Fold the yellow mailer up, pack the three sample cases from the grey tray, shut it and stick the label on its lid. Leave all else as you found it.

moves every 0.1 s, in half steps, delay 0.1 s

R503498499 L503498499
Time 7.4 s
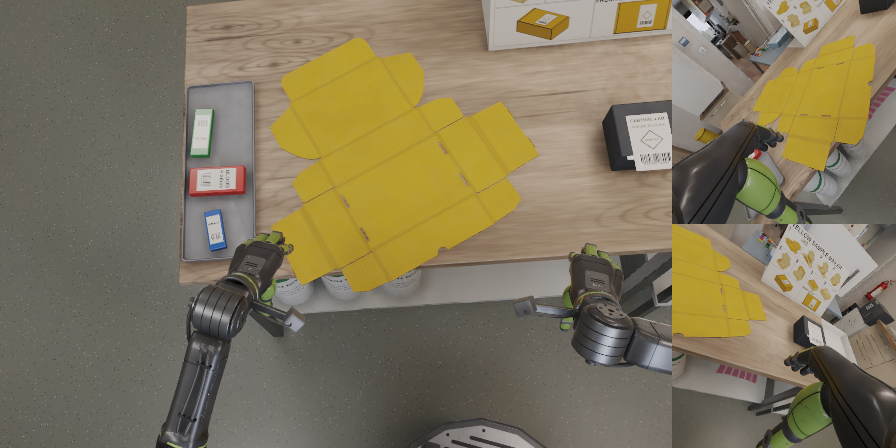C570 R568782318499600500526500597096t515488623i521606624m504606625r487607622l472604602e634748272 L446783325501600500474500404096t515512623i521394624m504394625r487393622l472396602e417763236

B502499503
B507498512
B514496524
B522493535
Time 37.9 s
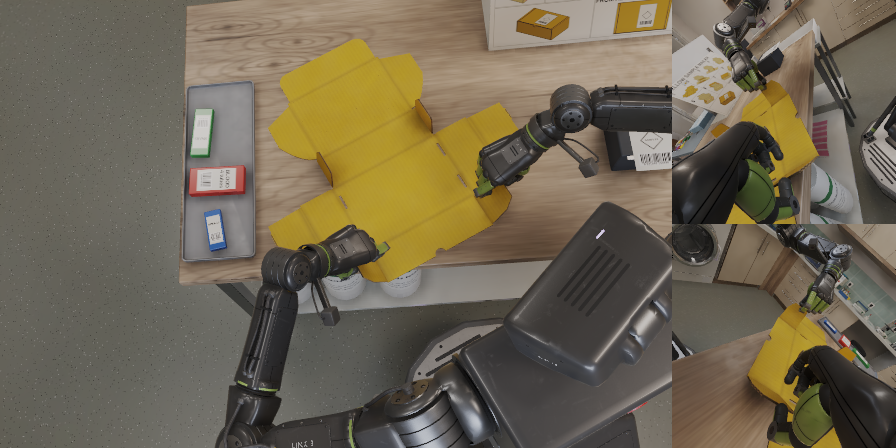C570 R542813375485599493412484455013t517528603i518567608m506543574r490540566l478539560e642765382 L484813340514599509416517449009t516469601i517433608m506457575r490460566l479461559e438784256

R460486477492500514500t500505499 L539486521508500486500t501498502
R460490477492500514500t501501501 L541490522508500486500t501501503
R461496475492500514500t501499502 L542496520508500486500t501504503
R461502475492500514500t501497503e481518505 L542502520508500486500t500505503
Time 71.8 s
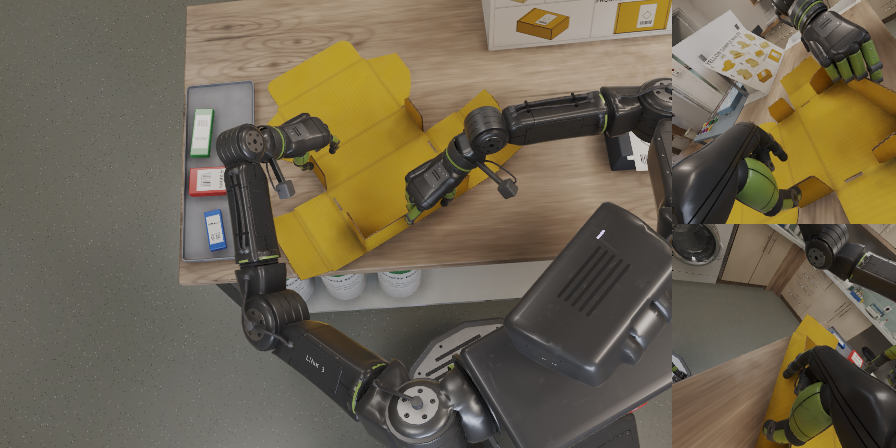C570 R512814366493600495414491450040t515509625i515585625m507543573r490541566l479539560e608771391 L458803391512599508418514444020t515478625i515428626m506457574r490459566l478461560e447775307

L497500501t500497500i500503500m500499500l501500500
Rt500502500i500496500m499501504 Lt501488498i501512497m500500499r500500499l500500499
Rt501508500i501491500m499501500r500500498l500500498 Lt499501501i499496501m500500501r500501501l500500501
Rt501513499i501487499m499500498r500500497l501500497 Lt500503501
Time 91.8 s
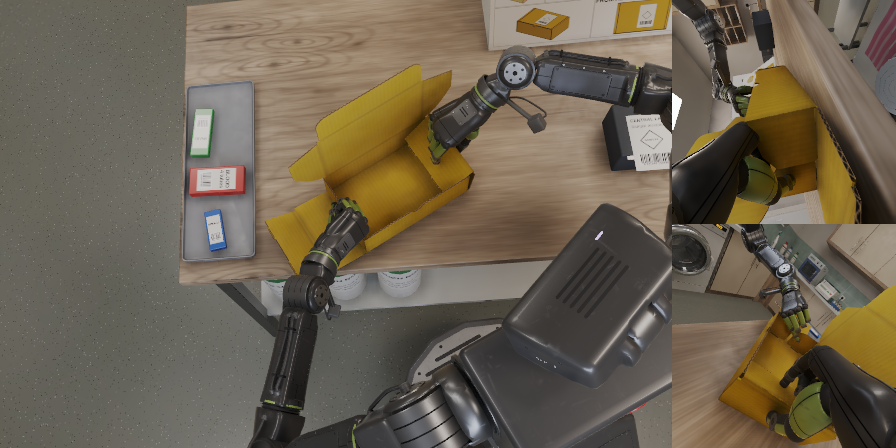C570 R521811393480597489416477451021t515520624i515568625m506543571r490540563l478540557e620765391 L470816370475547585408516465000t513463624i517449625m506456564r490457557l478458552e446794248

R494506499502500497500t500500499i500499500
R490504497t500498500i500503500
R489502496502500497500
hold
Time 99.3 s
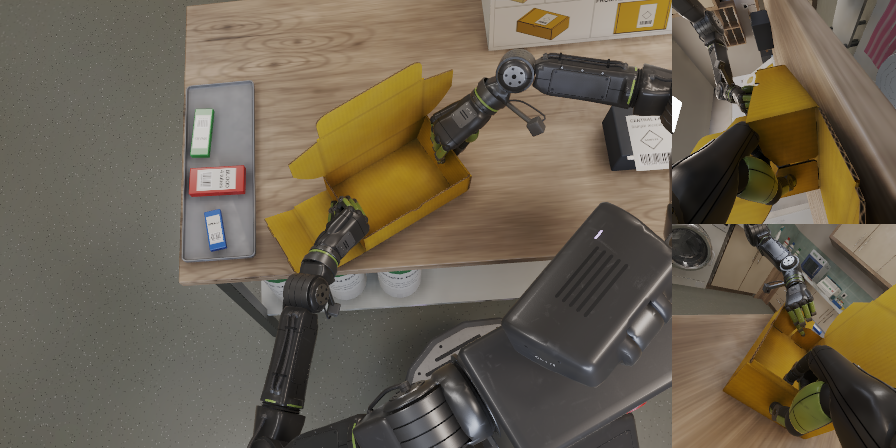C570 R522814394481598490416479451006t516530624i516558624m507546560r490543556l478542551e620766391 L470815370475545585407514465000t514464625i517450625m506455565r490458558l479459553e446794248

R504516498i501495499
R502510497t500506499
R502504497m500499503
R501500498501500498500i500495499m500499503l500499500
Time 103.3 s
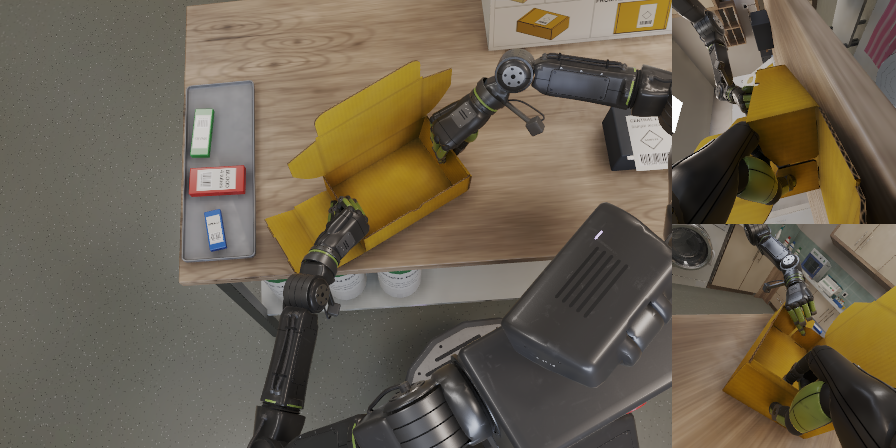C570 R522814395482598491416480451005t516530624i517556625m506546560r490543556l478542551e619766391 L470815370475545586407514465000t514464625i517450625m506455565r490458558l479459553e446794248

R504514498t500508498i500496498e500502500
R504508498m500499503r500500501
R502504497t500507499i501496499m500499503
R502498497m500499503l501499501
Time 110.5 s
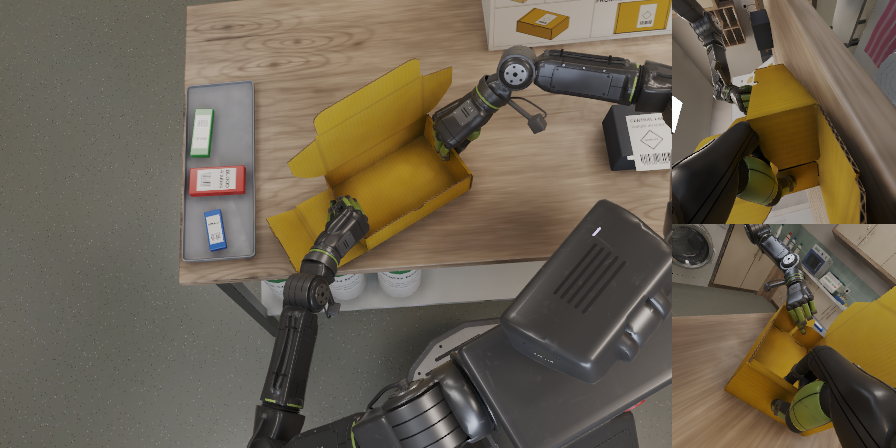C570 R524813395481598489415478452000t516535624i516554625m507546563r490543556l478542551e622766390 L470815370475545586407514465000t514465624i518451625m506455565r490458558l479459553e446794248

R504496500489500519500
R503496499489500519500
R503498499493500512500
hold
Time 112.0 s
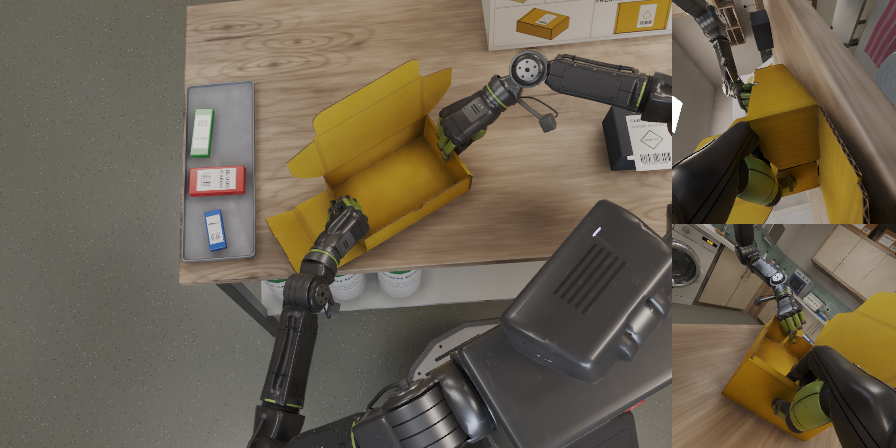C570 R524813395469594483419465454000t515536623i516555625m507546563r490543556l478542551e624769389 L470815370475545586407514465000t514465624i518451625m506455565r490458558l479459553e446794248

R496498495510500483500
R494500494510500483500
R496504495509500485500 Lt501490497i500501499
R499504497507500488500
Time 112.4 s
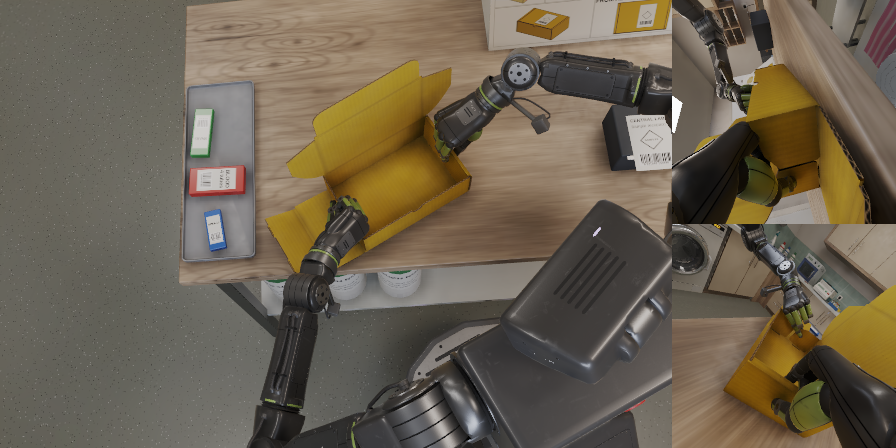C570 R523814395482598490415479452000t516536623i517555625m507545562r490543556l478542551e621764391 L470815370475545586407514465000t514465624i518451625m506455565r490458558l479459553e446794248

R499502497504500493500
R499506497503500495500
R501508498
R501510498500500496500
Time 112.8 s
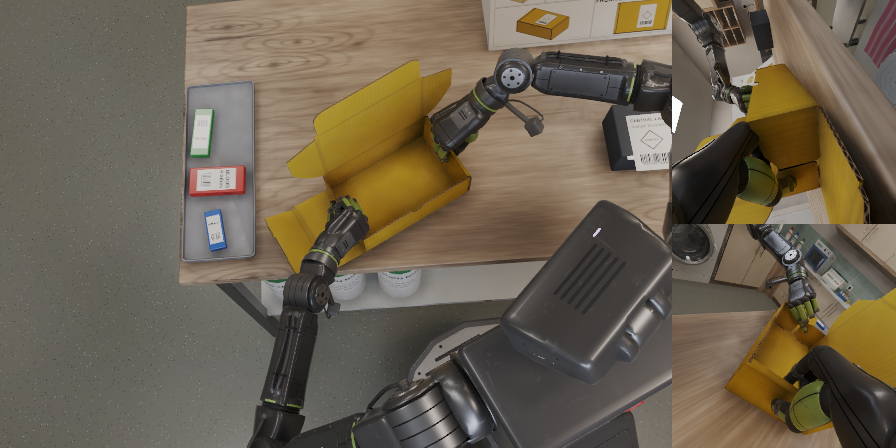C570 R523814394487599493414485451000t516535623i517554624m507545562r490543556l478542551e619763392 L470815370475545586407514465000t514465624i518451625m506455565r490458558l479459553e446794248

hold
hold
R504512498496498507500t504530486i507468480
R504514498493498512500t503523491i505474486m500500501r500500499
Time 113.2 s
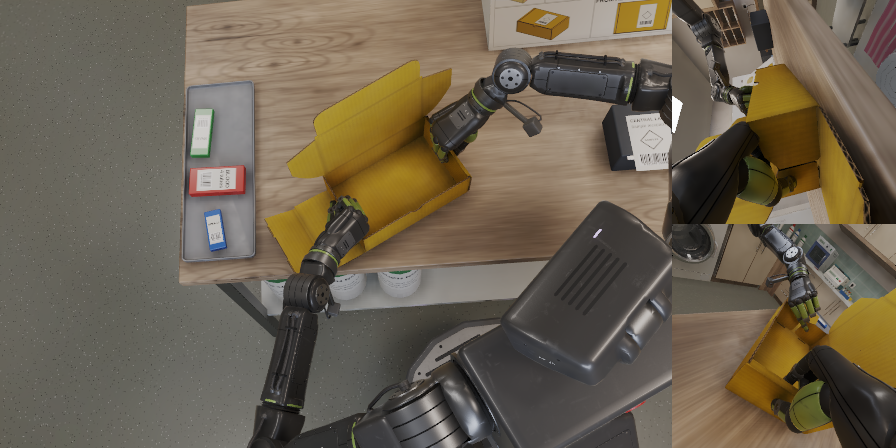C570 R523814394487599493414486451000t516535623i517554624m507545562r490543556l478542551e619764392 L470815370475545586407514465000t514465624i518451625m506455565r490458558l479459553e446794248

R505516499493500512500t502519493i504478489
R505520499492500509500t502516495i504481491
R505522499493500508500t501514496i503483493
R505526499t501515495i502488495
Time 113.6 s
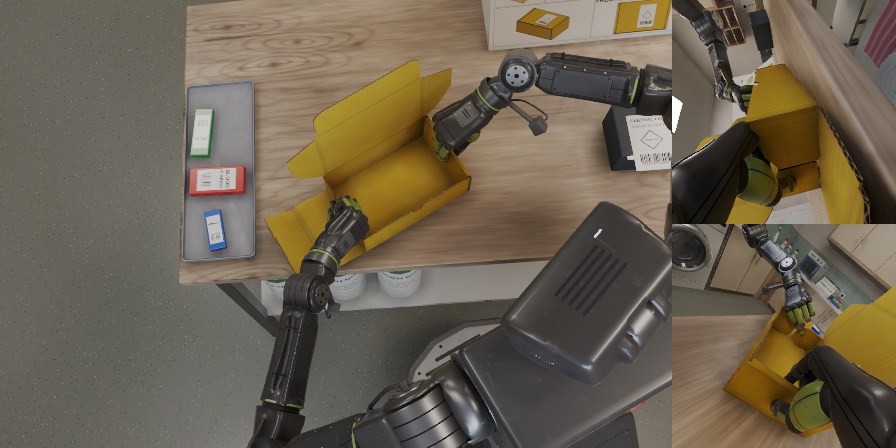C570 R523814394479597489416476452002t516533624i516554624m507546562r490543556l478542551e621767390 L470815370475545586407514465000t514465624i518451625m506455565r490458558l479459553e446794248

R504528498496500502500t501514496i502489496
R504530498496500502500t500513496
Ri502490496
Rt500512497i501491496
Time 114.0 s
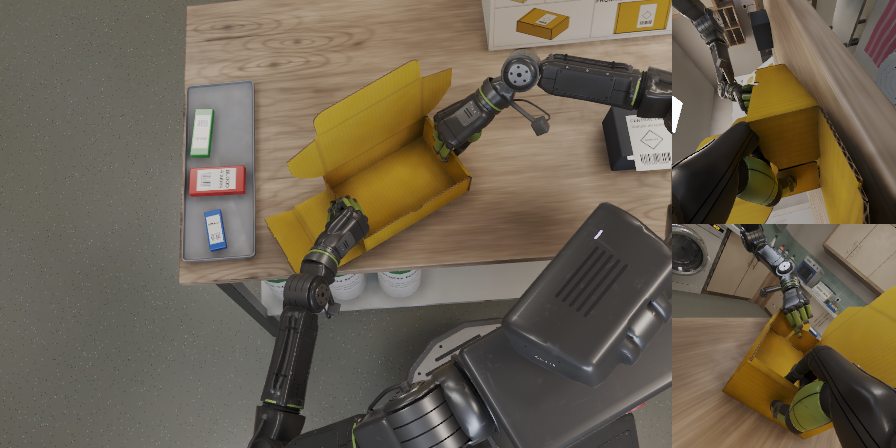C570 R523814394476596488417473452003t516533624i517554625m507547562r490543556l478542551e622767390 L470815370474545586407514465000t514465624i518451625m506455565r490458558l479459553e446794248

hold
R505530499
Rt500511497i501492497 Lt501493498
R504524498t500510498i501494498 Lt500498499i500501500
R505520496498502496500t500509498i501495498 Lt500501500i500499500
R505514496t500508498 Lt500503500i500496501
R505508496499500497500i501495498 L501498498t500505500i499494502
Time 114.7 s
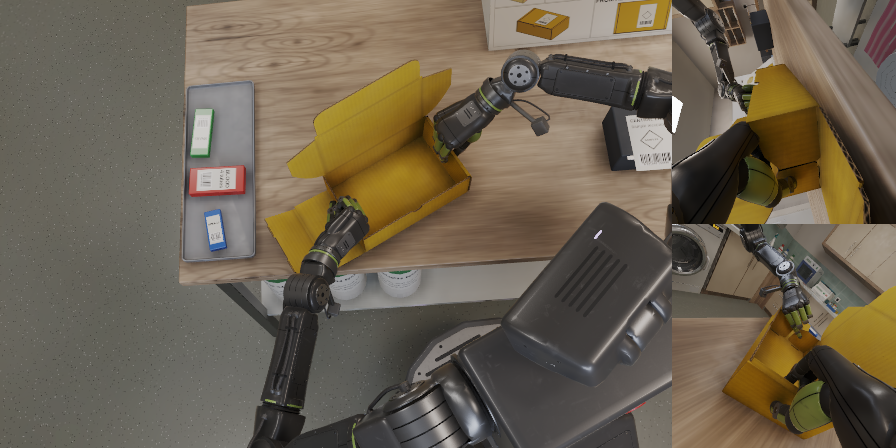C570 R523814394477597488416474452004t515532624i516555625m507547562r490543556l478542551e622767390 L470815370475545586407514465000t514467625i518451625m506455565r490458558l479459553e446794248

R503504495499500497500t500507498m500498501r500500501 Lt501515499i498475500m500501504r500500502l500501502
R503502495499500497500 L501494498t501526499i498468500m500500506l500501504
Ri501495499m500499501r500499501l500499501 L501488498t501522500i499471499m500501507r500503504
R503502495500500500500t501507499 L501482498t500510500i499484499m500500505r500502504l500500503
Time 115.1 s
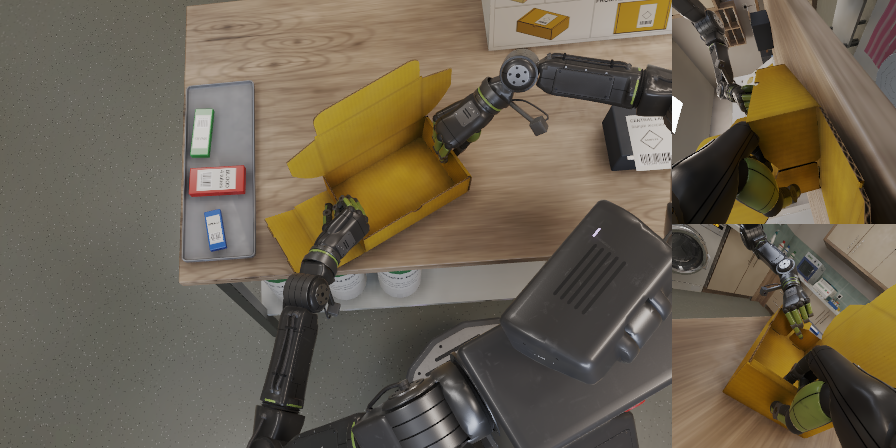C570 R523814394479597488415476452003t515532624i517555625m507545563r490543557l478542551e622766390 L470814370475545586407514465032t515487624i516425626m506456570r490458560l478460556e446794248

L501470498t499500500r500501505
Rt501506499m500499502 L499460497t500498500l500500502
Ri500494498 L494458494497500498500m500500501
Rr500500501l501500501 L488464488489498496500
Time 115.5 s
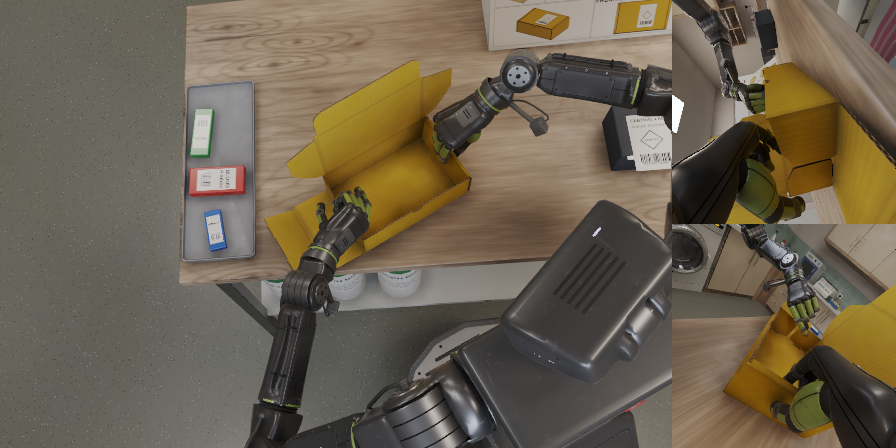C570 R523814394479597489415476452003t515532624i517556626m507545564r490542557l478541552e622766390 L470808370475545586407514465041t515491624i515415625m506456573r490460566l478460559e444792248

L478472482480498491500
L467480473472498488500i500501500
L463484469468496488500l501501501
L463484469466496487500
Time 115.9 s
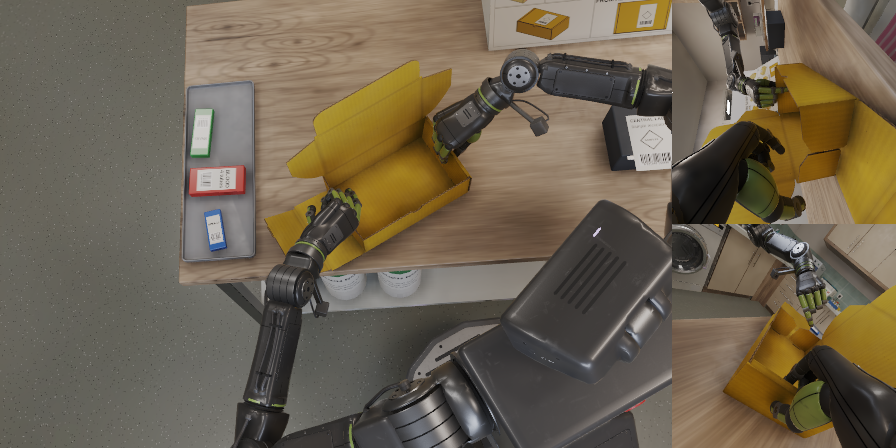C570 R523814394479597488415476453003t515532624i516556625m507544564r490542558l479541553e622766390 L464803365478561576409514462040t515491624i515415625m506456574r490460566l478460559e439783248

L465484470466496487500
L465484470468496488500
L465484470468496488500
L462486470466496487500
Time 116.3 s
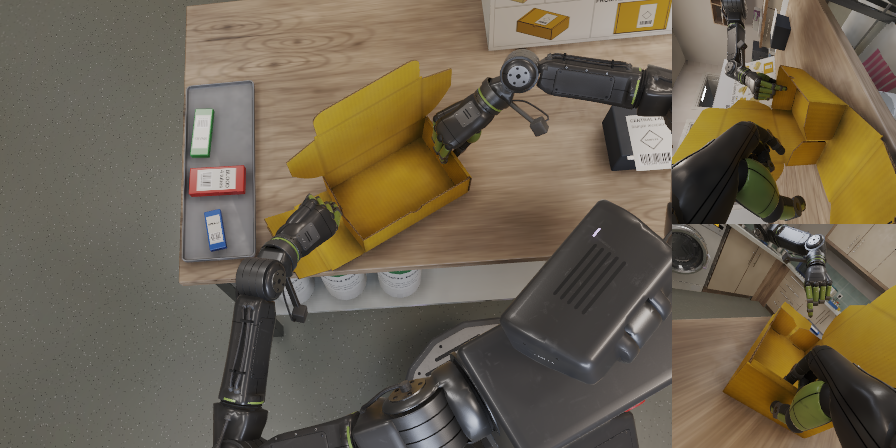C570 R523814394479597488415476452003t515532624i516556625m507544564r490542558l479541553e622766390 L456801358483580558411513456040t515491624i515416625m506456574r490460566l479461560e435776249

L462486470466496487500
L465486470469496486500
L465486470468496488500
L463486471468496488500
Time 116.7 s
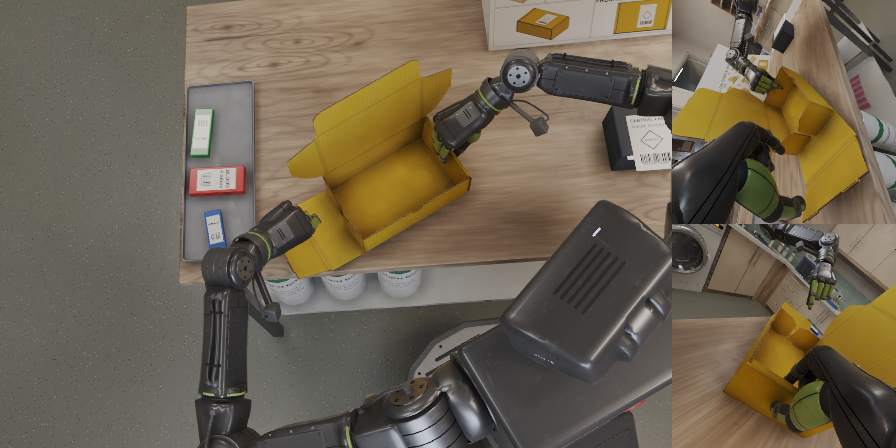C570 R523814394479597489415476452003t515532624i516556625m507544564r490542558l479541553e622766390 L448798350491593536414510451040t515491624i515416625m506456574r490460566l479461560e432772252

L463484471466496487500
L465488470466496487500
L463494471469496489500
L460506469473498491500
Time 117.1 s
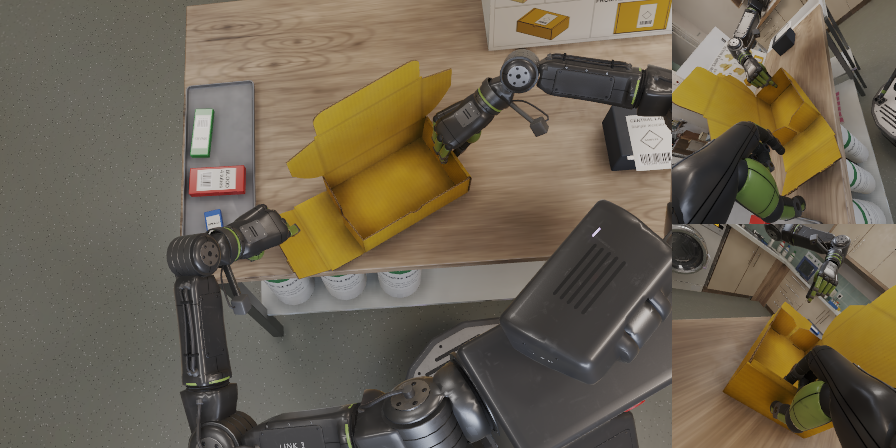C570 R523814394479597489415476452003t515532624i516556625m507544564r490542558l479541553e622766390 L440796343500599512416506446040t515491624i515416625m506456574r490460566l479461560e431770258

L455532466484500495500
L452556467
L469542477
L489512491
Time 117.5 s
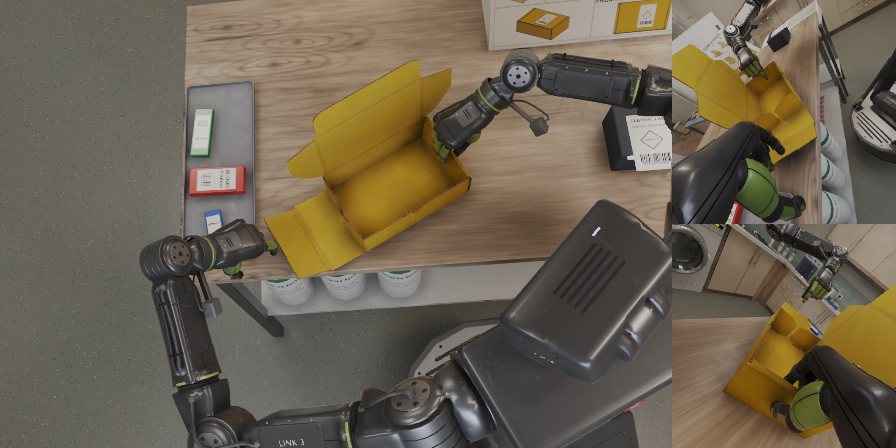C570 R523814394479597489415476452003t515532624i516556625m507544564r490542558l479541553e622766390 L431805336503600502416504446040t515491624i515416625m506456574r490460566l479461560e431770256

L500498500
hold
hold
hold
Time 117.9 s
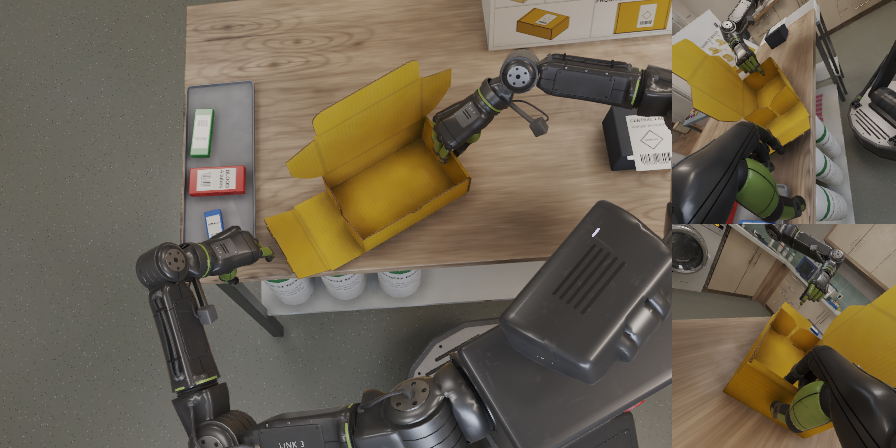C570 R523814394479597489415476452003t515532624i516556625m507545564r490542558l479541553e622766390 L430805336503600502416504446040t515491624i515416625m506456574r490460566l479461560e431770256

L503496499
L505494499
hold
hold
hold
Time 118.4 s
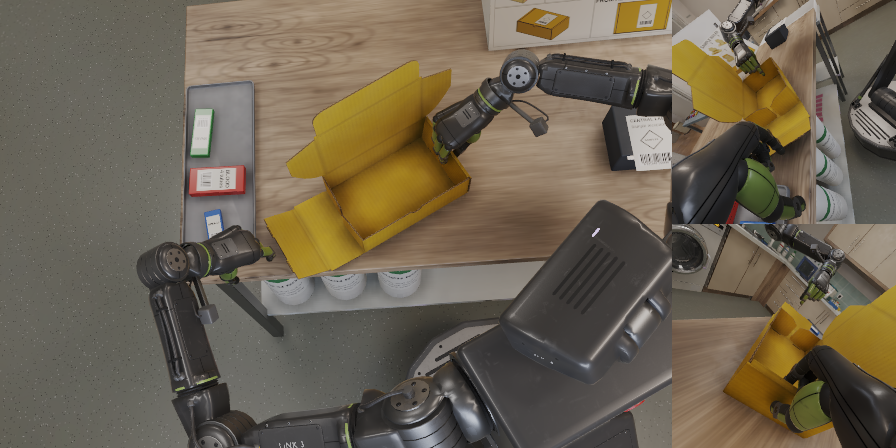C570 R523814394479597489415476452003t515532624i516556625m507545564r490542558l479541553e622766390 L430805336503600502416503446040t515491624i515416625m506456574r490460566l479461560e431770256

R505508496493500512500
R506510494487502522500e518528485
R507514497491502515500
R507518497496500507500
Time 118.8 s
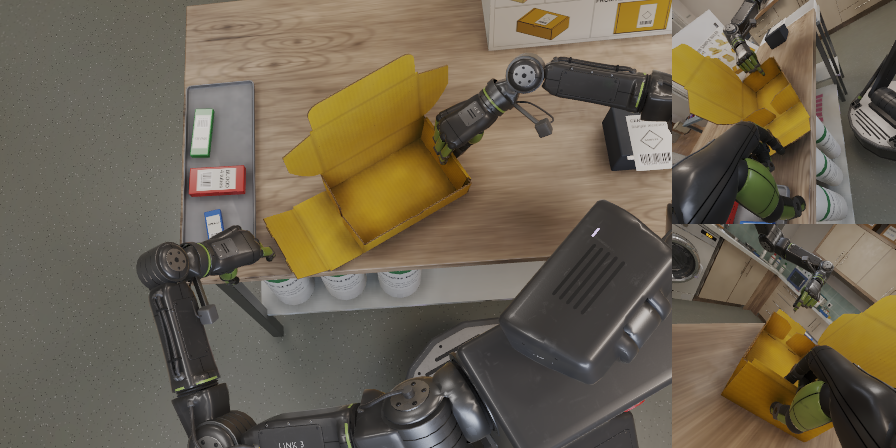C570 R522814393469594484418465455004t515531625i516556625m507545565r490542558l479541553e625769388 L430805336503600502416504446040t515491624i515416625m506456574r490460566l479461560e431770256

R505522496
R505524496497500501500
R505528496
R505530496
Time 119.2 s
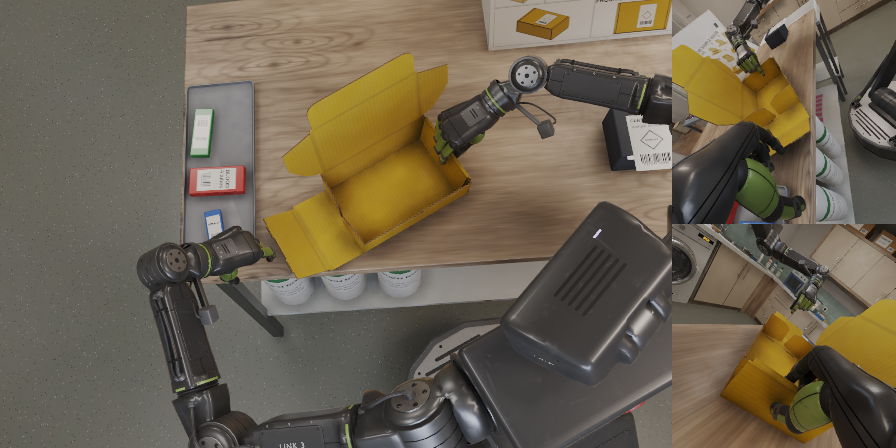C570 R522814394467593484419463455005t515531625i516556625m507546564r490542558l479541553e625770388 L430805336503600502416504446040t515491624i515416625m506456574r490460566l479461560e431770256

R505530496
hold
hold
R505526496t502517495i503486494m500498502r500500501l500500501
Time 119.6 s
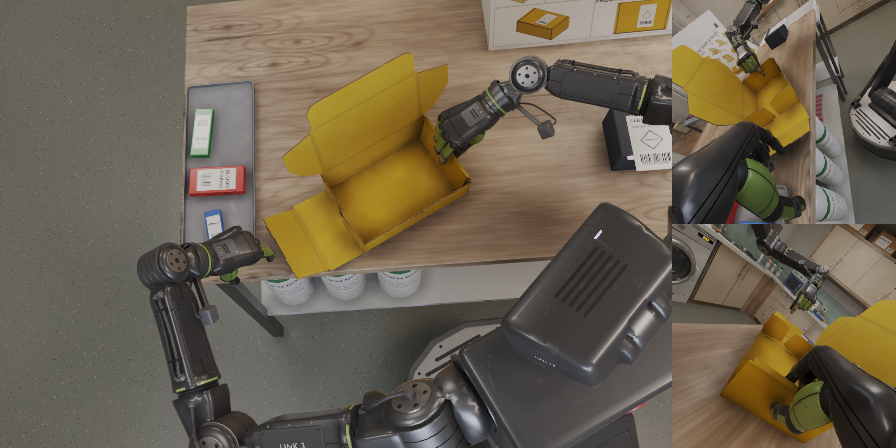C570 R522814394467593484419463455005t515531625i516556625m507546564r490542558l479541553e625770388 L430805336503600502416504446040t515491624i515416625m506456574r490460566l479461560e431770257

R505522496498500496500t503530488i505474487
R505518496t505540480i507466478m500498501r500500499l500500499
R503512495498500496500m500498499
R503508495m500499499r499501498
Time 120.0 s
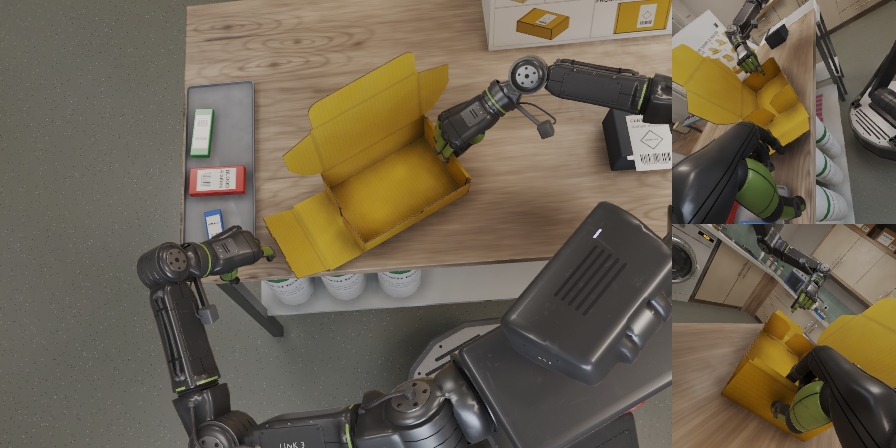C570 R523814394469594485418465455001t515533624i517551624m507547565r490542558l478541552e625770388 L430805336503600502416503446040t515491624i515416625m506456574r490460566l479461560e431770256

R501504494497500498500i506470480r499501498l500501499
R501500494499500497500
R501498494m500498499
R502498497499500497500
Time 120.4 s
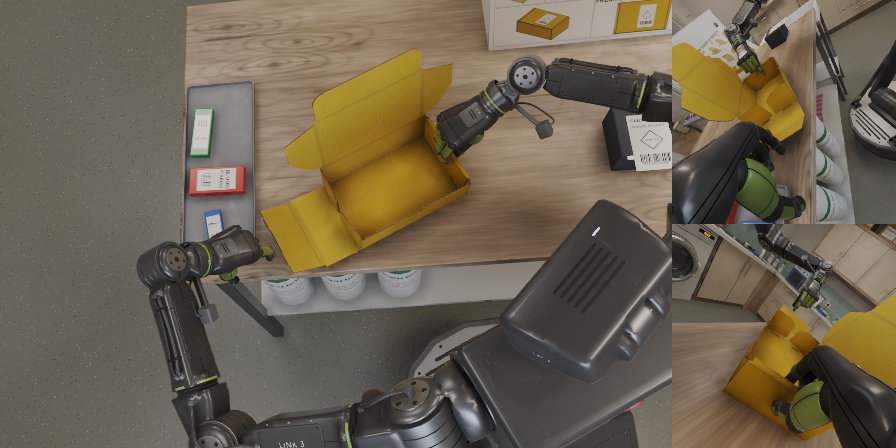C570 R522814393471594485417467455000t515534624i517552624m507546563r489543556l478542551e625769388 L430805336503600502416503446040t515491624i515416625m506456574r490460566l479461560e431770256

R503498499499500497500
R501496498501500498500 L503498499
R501496498501500498500
hold
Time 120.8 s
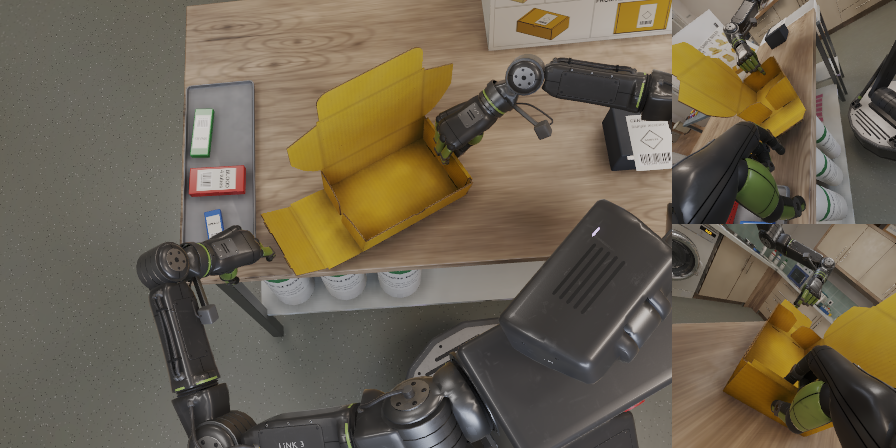C570 R523814393473595486416469455000t515534624i517551624m506546563r489543556l478542551e624768389 L430805336503600502416503446040t515491624i515416625m506456574r490460566l479461560e431770256

hold
hold
R503498499
R504500500
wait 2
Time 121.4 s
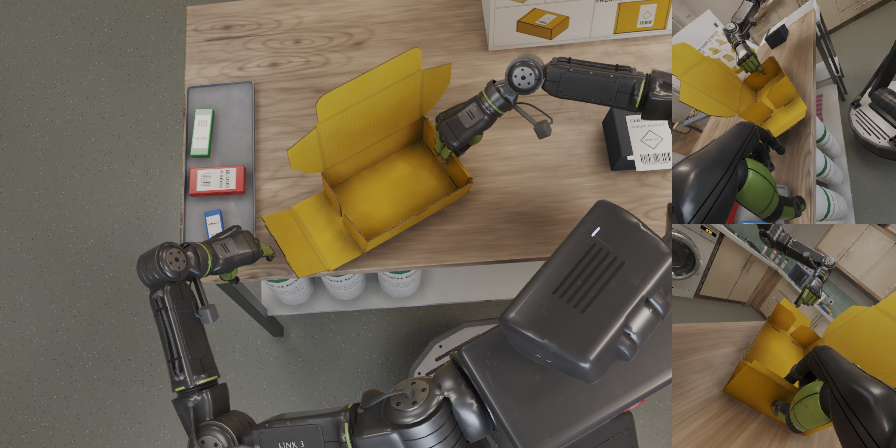C570 R523814393473595486416469455000t515534624i517551624m506546563r489543556l478542551e624768389 L430805336503600502416504446040t515491624i515416625m506456574r490460566l479461560e431770256

R503498499
hold
R501498498501500498500t505535483i506472482
R501500498504500493500t504531486i505476486
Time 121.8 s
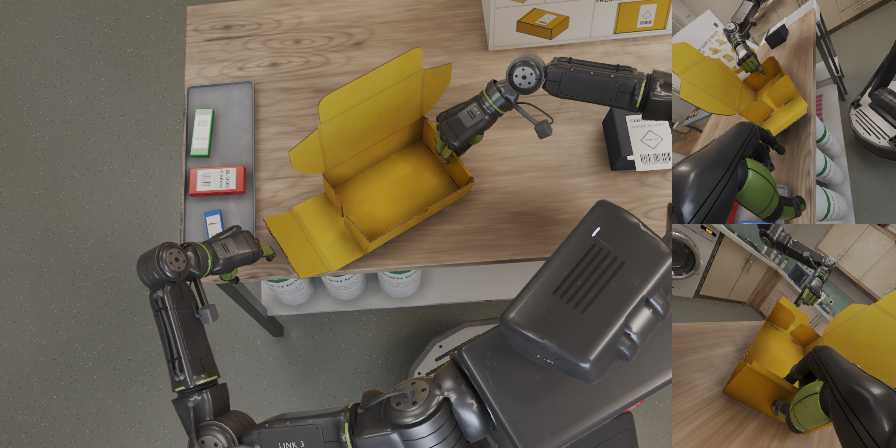C570 R523814393473595486416470455000t515534624i517551624m506546562r489543556l478542551e624768389 L430805336503600502416504446040t515491624i515416625m506456574r490460566l479461560e431770256

R499502497505500487500t504527488i504479488
R498504496507500483500t504525490i504481490
R499506497509500485500t503523491i503482491
R503508499506500490500t503522492i503483492
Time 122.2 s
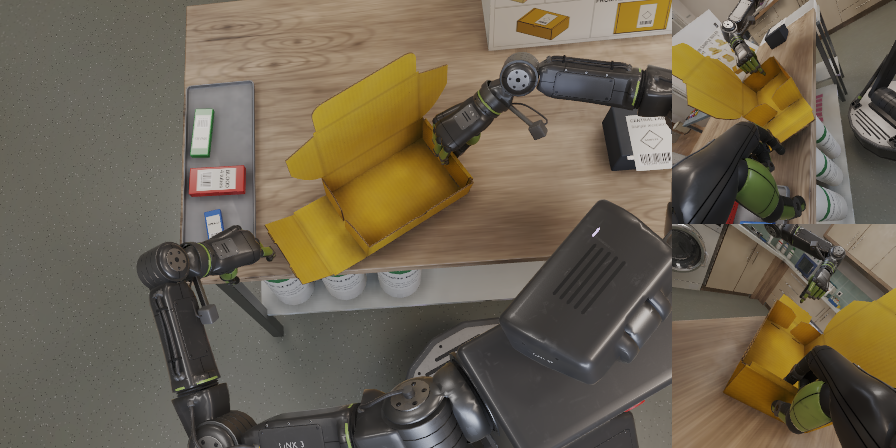C570 R522814393483598491414481453000t514534624i517552624m507545562r489543556l478542551e621764391 L430805336503600502416504446040t515491624i515416625m506456574r490460566l479461560e431770256

R504510500t503521492i503484492
R504512500499500497500t503520493
R504516500i503485493
R506518501t503519493e497500501
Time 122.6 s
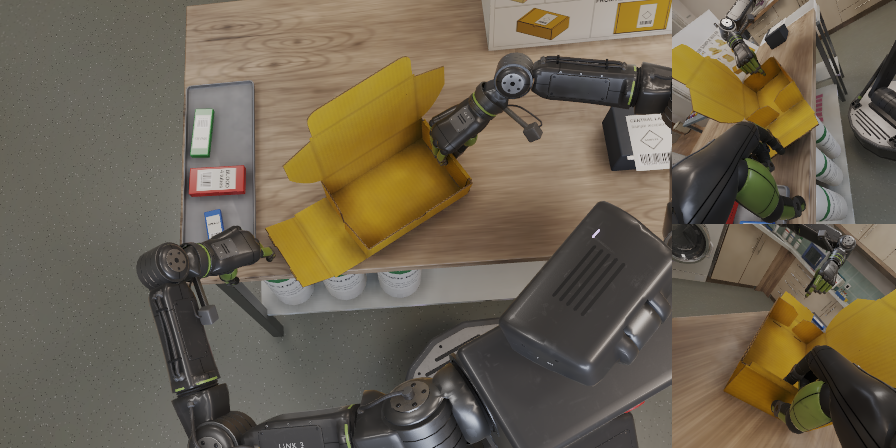C570 R522814393486599493413484453000t515534624i517552624m507545561r489543556l478542551e620764391 L430805336503600502416504446040t515491624i515416625m506456574r490460566l479461560e431770256

R506520501t502519493
R505522499
R507524497i495488494
hold
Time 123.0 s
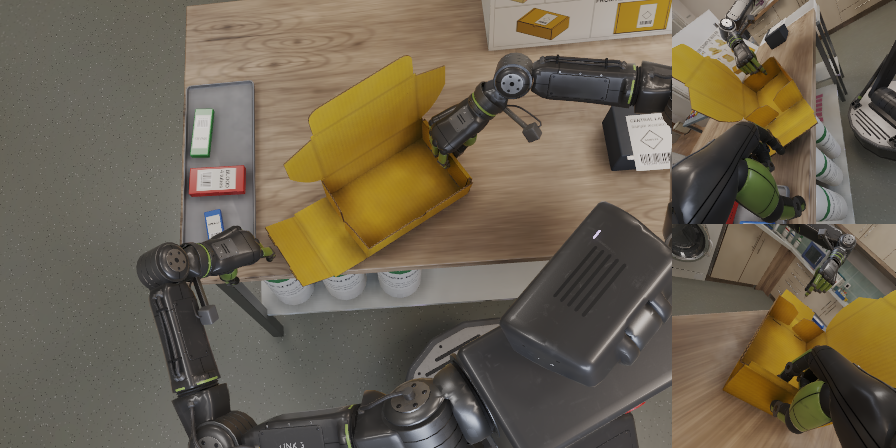C570 R522815393485599494413484453000t516533624i525551624m507546560r489543556l478542551e620763392 L430805336503600502416504446040t515491624i515416625m506456574r490460566l479461560e431770257

hold
hold
R507528500t501518494
R507530500t501516495i499489495
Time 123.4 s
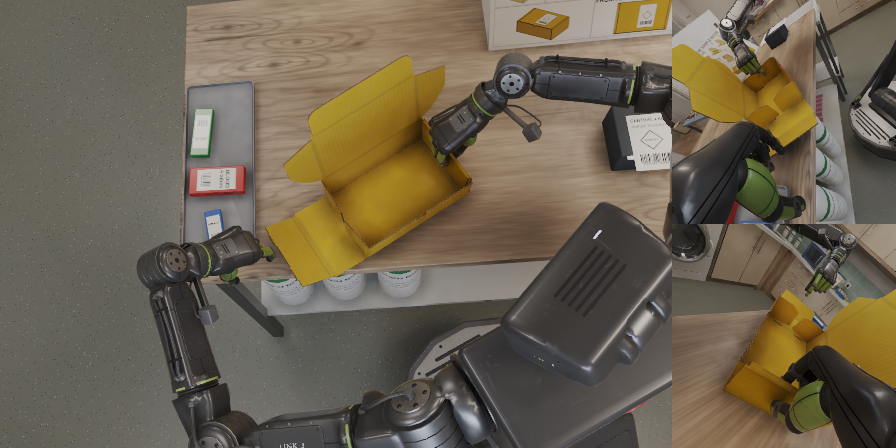C570 R522815393486599494413485453000t516533624i520552624m506546560r489543556l478542551e619763392 L430805336503600502416504446040t515491624i515416625m506456574r490460566l479461560e431770257

R507534500t501514496i499491496
R505536499t501513496i499492496
R507538500i500493497
R508542498t500513496
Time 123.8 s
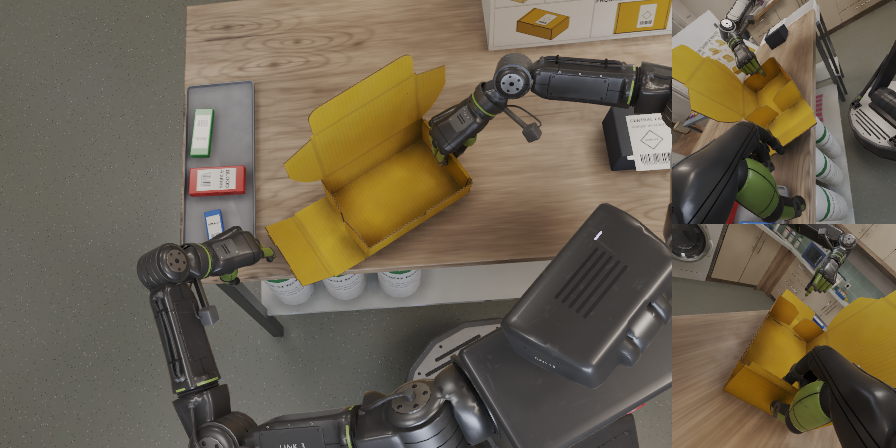C570 R522815393486599494413484453001t516533624i517551623m506546560r489543556l478542551e619763392 L430805336503600502416504446040t515491624i515416625m506456574r490460566l479461560e431770257

Rt501512497
Ri501494498
Rt500512497
hold
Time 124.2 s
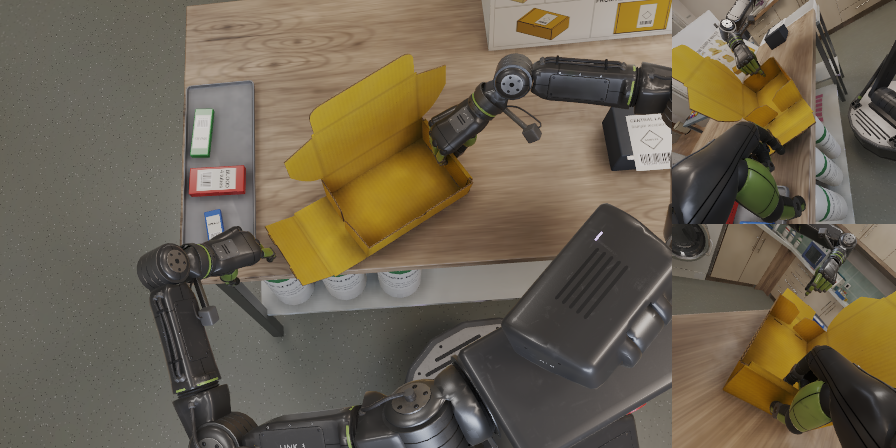C570 R522815393485599494413485453001t516532624i517551624m507545559r489543556l478542551e619763392 L430805336503600502416504446040t515491624i515416625m506456574r490460566l479461560e431770257

hold
hold
L528494524511498502500t500495500i500507500
L555488544520498505500t500489500i500513500
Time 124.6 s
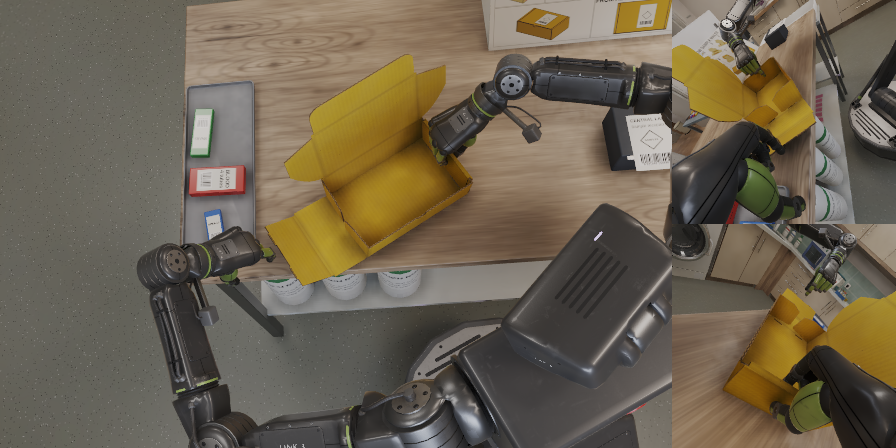C570 R522815393485599494413485453002t516532624i517551624m507545559r489543556l478542551e619763392 L431805336503600503416504445040t515491624i515416625m506456574r490460566l479461560e431771256

R508538498 L565486550525500508500t500489500i500512500
L564486549525500508500t500490500i500510500
L564488549526498506500t500491500i500504500
L565488550526498506500t500498500i500503500
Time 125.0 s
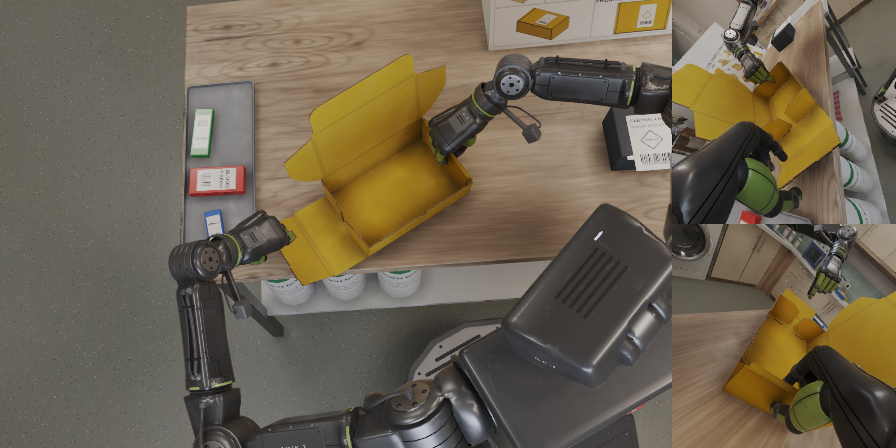C570 R522815393486599494413485453002t516532624i517551624m507545559r489543556l478542551e619763392 L445802347497598522416509446020t515478624i515430625m506456574r490460566l479461560e433774255

R507536497 L564490549522500506500t500497500i500502500
L563494551519500504500t500498499i500504499r500500499l500500499e505518526
L562498556t500498500i500501500r499500500l500499500
L561502555t500496499i500503499m500500499r500500499l500500499
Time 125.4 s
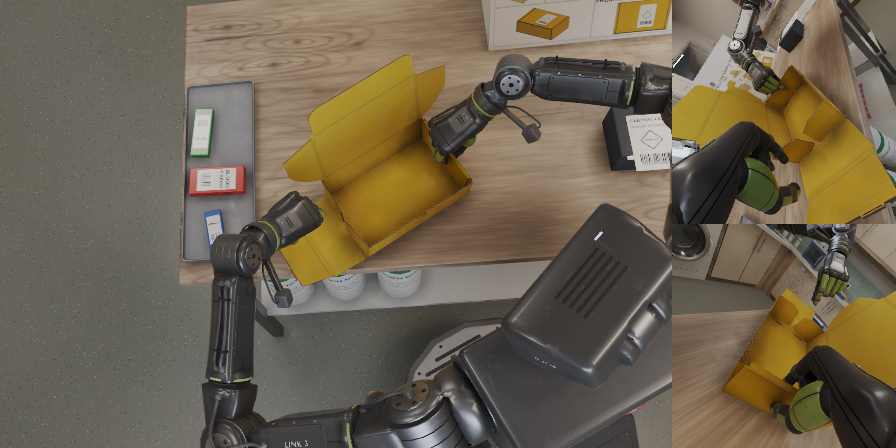C570 R522815393486599494413485453002t516532624i517551624m507545559r489543556l478542551e619764392 L458800358493593536416514447014t515474624i515433625m506456574r490460566l479461559e434778262

L552510549502500501500t500501500i500498500m500500501r500500501l500500501
R507534497 L542516539t500497500i500503500m500500499r500500499l500500499
L523526520t500495499i500504499m500500497r500500497l500500498
L508536507t500495499l501500497
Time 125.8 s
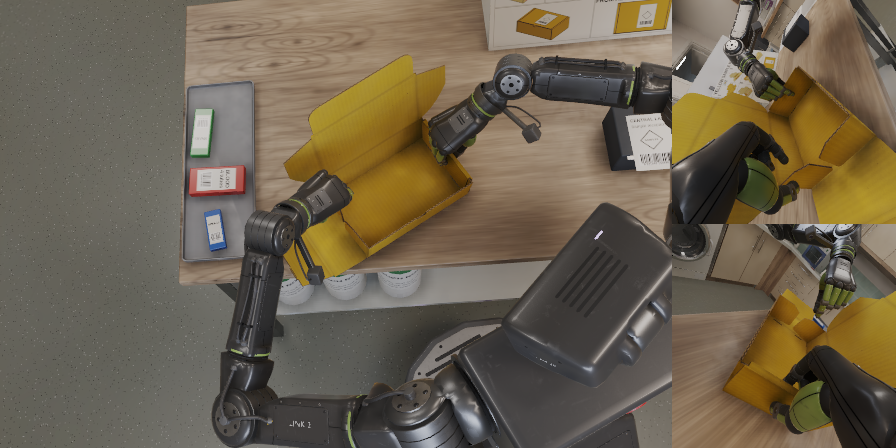C570 R522815393486599494413485453002t516532624i517551624m507545559r489543556l478542551e619763392 L469802368493593537416514447012t515472624i515434625m506456573r490460565l479461559e437783270

L500540500t500503501i500497501m500500502r500500502l500500501
L499536502m500500502r500500502l500500502
L500522500m500500502r500500502
L502508501m500500501
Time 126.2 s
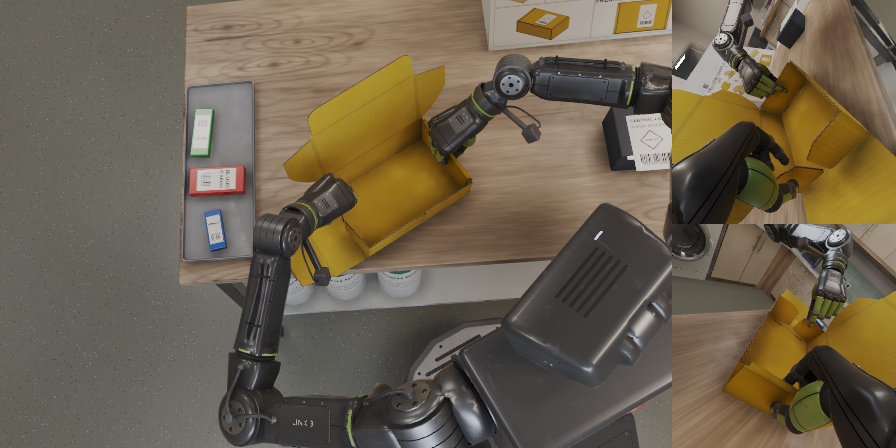C570 R522815393486599494413485453002t516532624i517551624m507546559r489543556l478542551e619763392 L469810368493593537417515447013t515473625i516433625m506457573r490460565l479461559e438785269

hold
hold
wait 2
L498500503
hold
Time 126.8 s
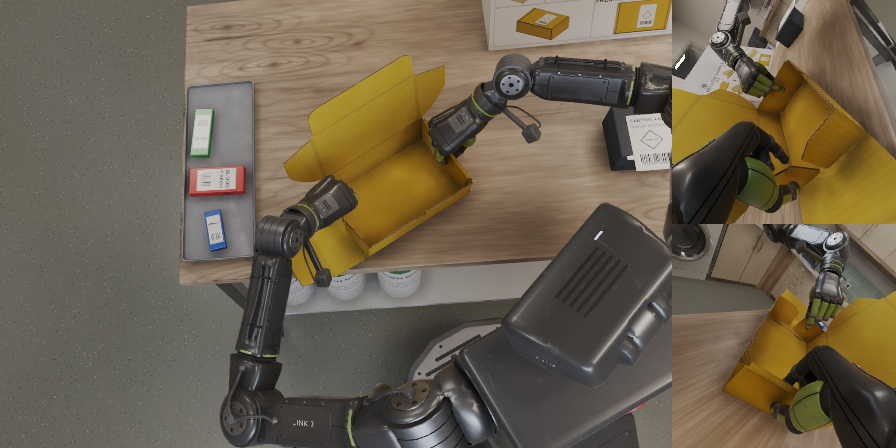C570 R522815393486599494413485453002t516532624i517551624m507546559r489543556l478542551e619763392 L469811368493593537417515447014t515474625i516433626m506457574r490460566l479461559e438786269

L498500503
L499500502
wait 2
Lt500493500i500505500
hold
Lt500494500i500506500
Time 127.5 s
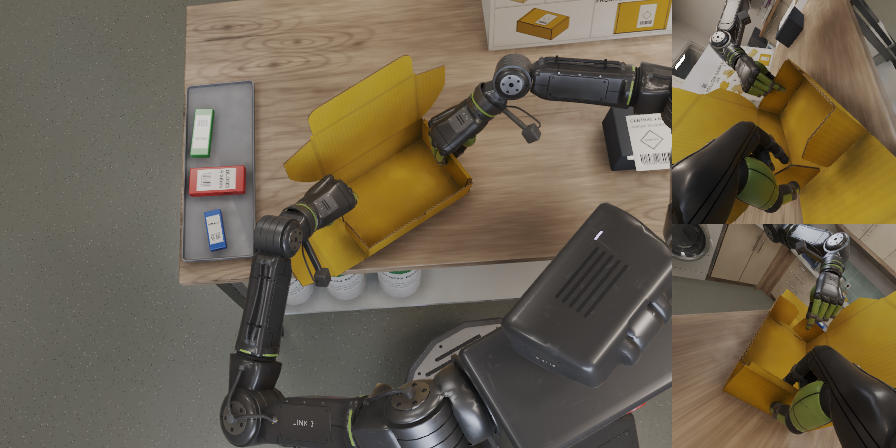C570 R522815393486599494413485453002t516532624i517551624m507546559r489543556l478542551e619763392 L469811368493593537417515447010t515471625i516435626m506457574r490460566l479461559e438786269

Lt500494500i500506500
Lt499495500i500506500
Lt500494500i501506500
Lt500494500i501506500
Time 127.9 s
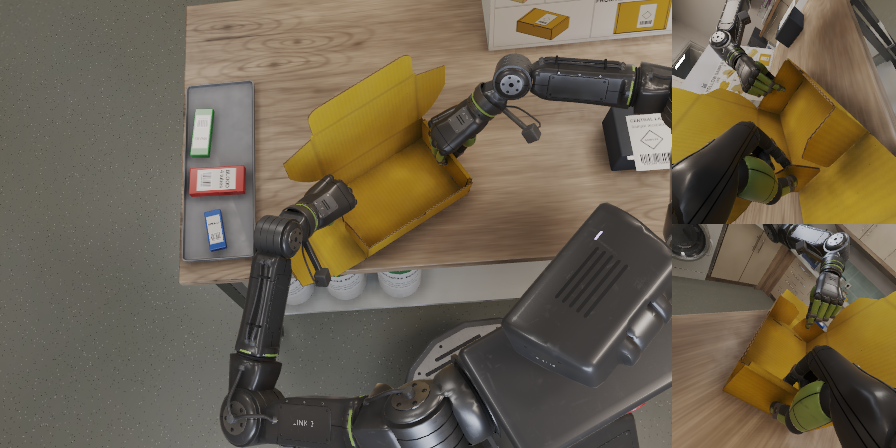C570 R522815393486599494413485453002t516532624i517551624m507546559r489543556l478542551e619763392 L469811368493593537417515447000t515463625i516442626m506457574r490460566l479461559e438786269

Lt500494500i501506500
Lt500491497i501509497
Lt502476489i504523489m500500497r500499498l500500498
Lt505463479i507533479r500500497l501500497
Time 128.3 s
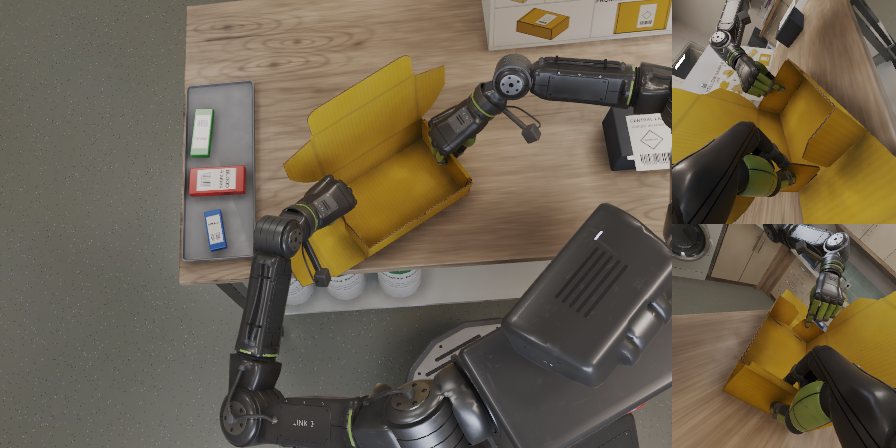C570 R522815393486599494413485453002t516532624i517551624m507546559r489543556l478542551e619763392 L469811368493593537417515447000t515461625i516448626m506457574r490460566l479461559e438786269

Lt506460476i508535476m500500497r500500497
Lt506460477i508537476m500500497r500500497l501499497
Lt506462478m500500497r500500497
Lm500500497r500500497l500500498
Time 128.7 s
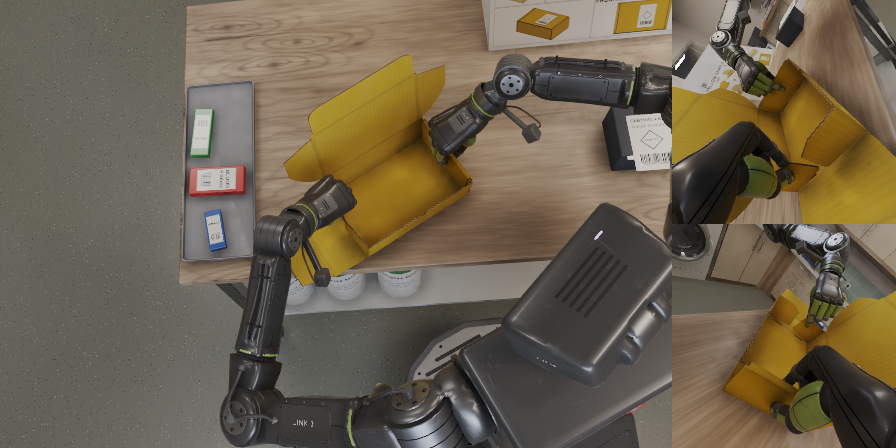C570 R522815393486599494413485453002t516532624i517551624m507545559r489543556l478542551e619764392 L469811368493593537417515447000t515457624i516447626m507457568r490460560l479460555e438786269

Lm500500497r500500497l500500498
hold
L502502501m500500497r500499498l500499498
L502504501
L503506499
L503506499502500501500m500499498r499499499l500499499
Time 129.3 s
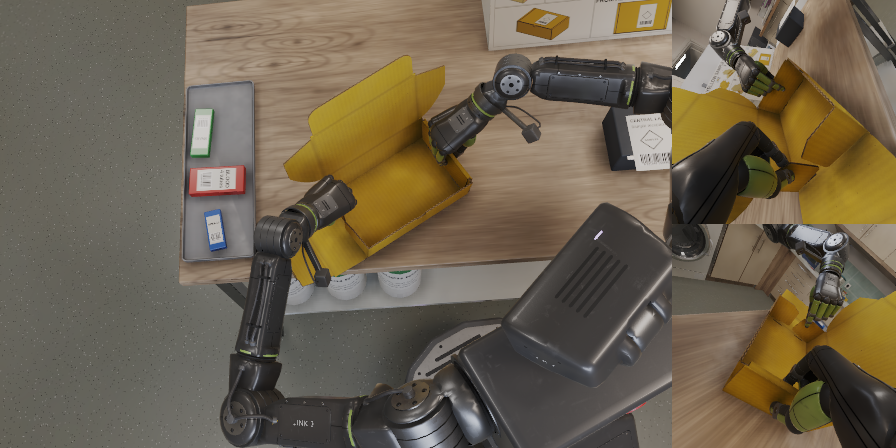C570 R521815393486599494413485453002t516532624i517551624m507546560r489543556l478542551e619763392 L469811368493593537417515447000t515457624i516447626m507456565r491459558l479459552e438786268

L504506498
L505506499
L505508499501502503500i509538475r500499499
L505508499
